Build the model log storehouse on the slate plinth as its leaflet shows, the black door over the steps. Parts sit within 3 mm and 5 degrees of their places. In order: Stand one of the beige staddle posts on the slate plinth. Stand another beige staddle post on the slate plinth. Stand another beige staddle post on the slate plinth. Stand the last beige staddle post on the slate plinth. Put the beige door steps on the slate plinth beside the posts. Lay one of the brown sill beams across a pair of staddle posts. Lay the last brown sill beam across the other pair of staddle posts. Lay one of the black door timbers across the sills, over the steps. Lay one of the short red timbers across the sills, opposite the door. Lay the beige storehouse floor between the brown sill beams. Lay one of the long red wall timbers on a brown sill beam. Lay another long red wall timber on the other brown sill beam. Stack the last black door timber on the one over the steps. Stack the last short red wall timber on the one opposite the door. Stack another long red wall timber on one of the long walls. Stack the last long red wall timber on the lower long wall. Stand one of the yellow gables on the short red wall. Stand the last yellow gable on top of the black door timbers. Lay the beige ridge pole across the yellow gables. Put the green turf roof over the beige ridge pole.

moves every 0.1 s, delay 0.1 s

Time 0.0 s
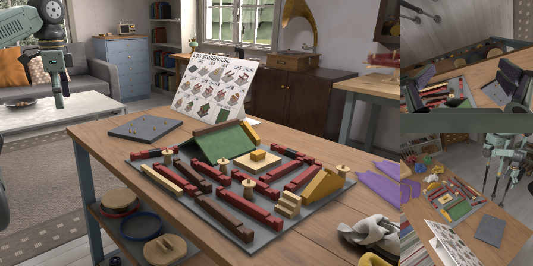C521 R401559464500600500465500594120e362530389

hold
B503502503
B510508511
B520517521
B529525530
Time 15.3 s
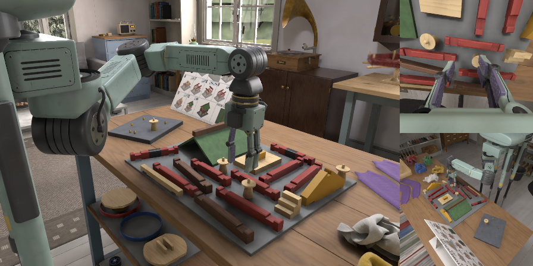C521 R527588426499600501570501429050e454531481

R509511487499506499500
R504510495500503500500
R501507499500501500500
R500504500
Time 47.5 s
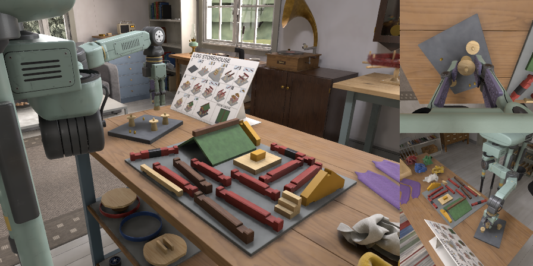C521 R454583553501600499564499423033e406536478

R472513522
R481512516
R489511511
R494509506
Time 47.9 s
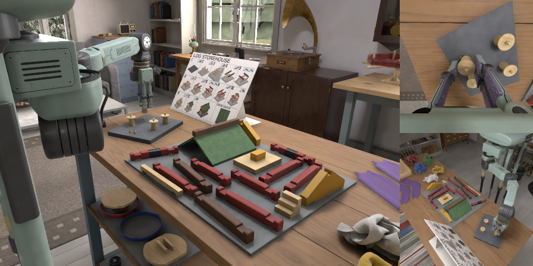C521 R441589563501600499564499423033e408539480

R497507503
R499504501
R500502500
hold
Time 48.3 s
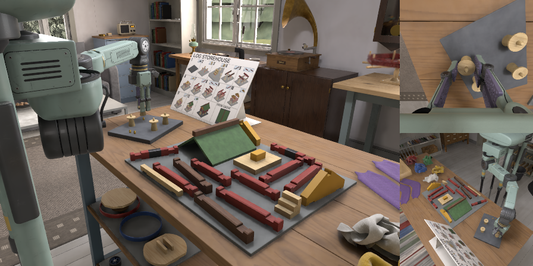C521 R439592565500600500564500423033e409541480

hold
hold
R501505500
R501510500
R501511500
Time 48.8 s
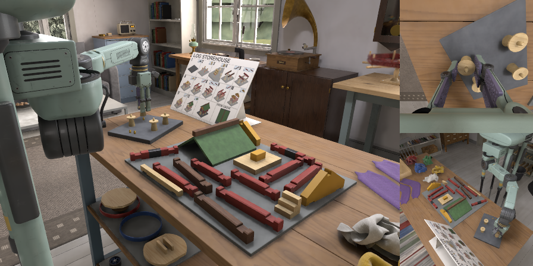C521 R439593565500600500564500423033e409541480

R500509500
R500506500
R500504500
R500503500
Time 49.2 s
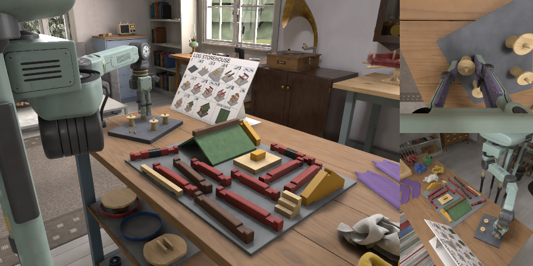C521 R439597565500600500564500423033e408543480

hold
R500501500
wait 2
R500501500500500501514
R500500500500500501512
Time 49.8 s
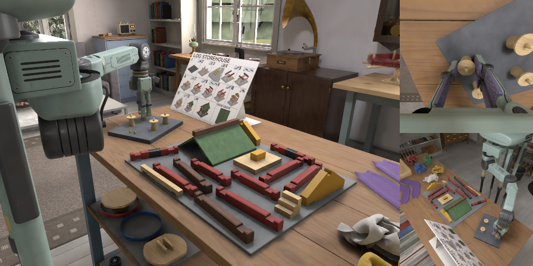C521 R439597564500600500564500423033e408544480

R500500500500500500500
hold
hold
hold
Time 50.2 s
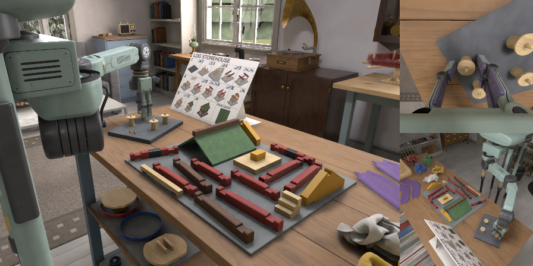C521 R440598564500600500564500423045e408544480

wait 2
R500491500500500500509
R501480499
R506472492
R512472482
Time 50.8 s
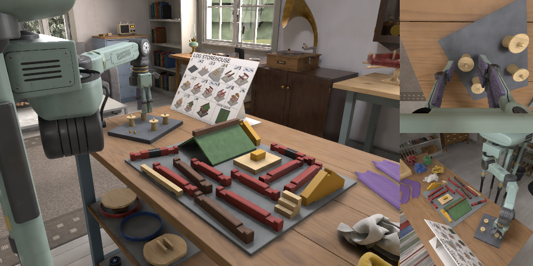C521 R440592564500600500564500423053e408541480

R520480470
R528490460
R531495457e480499491
R531495456
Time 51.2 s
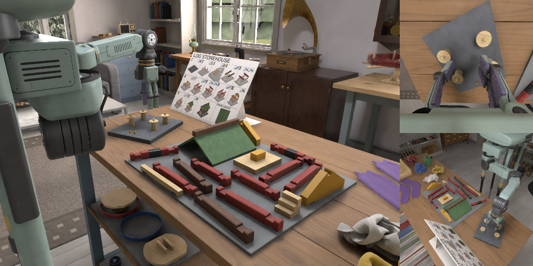C521 R450584550500600501564501423054e400536476

R531496456
R532495455
R531496456
R532496456
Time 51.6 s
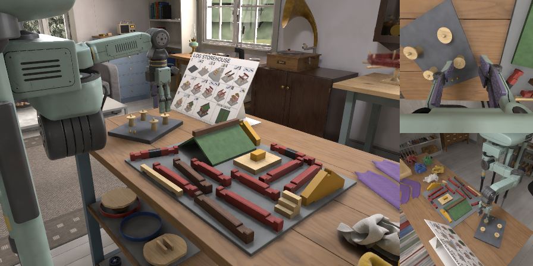C521 R464582530499600501564501423054e395535473

R532495456499499500500
R533495455
R532495455
R531495456
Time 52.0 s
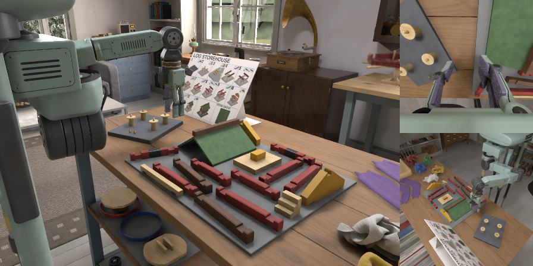C521 R477580511499600501564501423054e396532473

R531496457
R532496455
R532497455499500499500
R532498455e523497508
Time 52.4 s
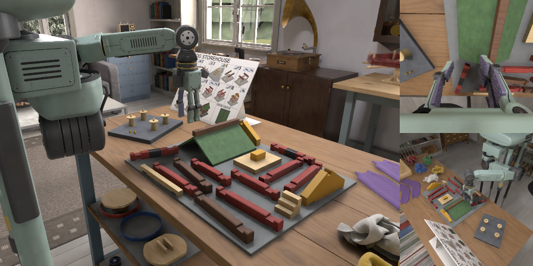C521 R491578492499600501564501423054e402528475

R531500456e526496508
R532501456
R532502456
R531504456499499500500
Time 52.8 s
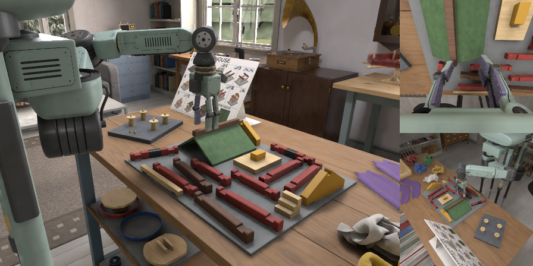C521 R505578472500600501564501423054e413525478

R531506456
R531507456
R530507457
R530507457e543500500
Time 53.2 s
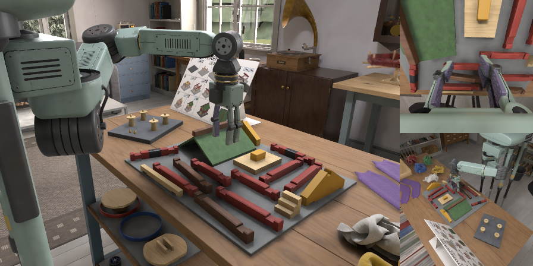C521 R519581453499600500565501424054e430521479

R530507457e547514502
R531507457e549514499
R531507457e549505492
R531507456e548500488
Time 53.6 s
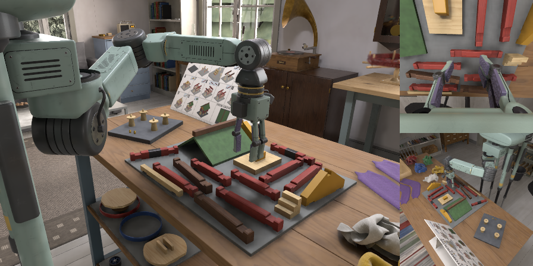C521 R532584434499600500565500424054e452524479

R530508457500500499500
R530507458
R527506462
R523506467
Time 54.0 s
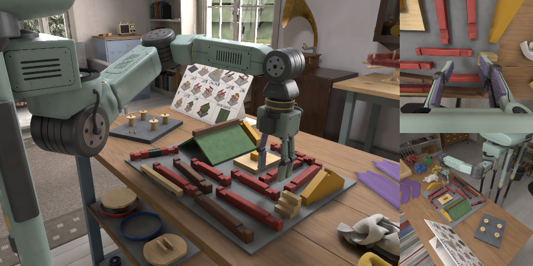C521 R546587415499600500565501424054e473524472

R516506477
R511507484
R506507492
R503506497
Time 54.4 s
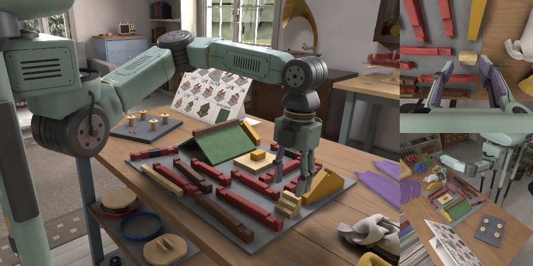C521 R552590405500600500565500424054e485524466

R501504499
R500502500
hold
hold
hold
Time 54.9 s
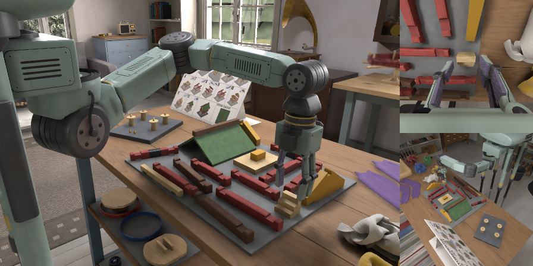C521 R553592405500600500565500424054e486525465

R499507499
R498514499
R498519500
R499519501
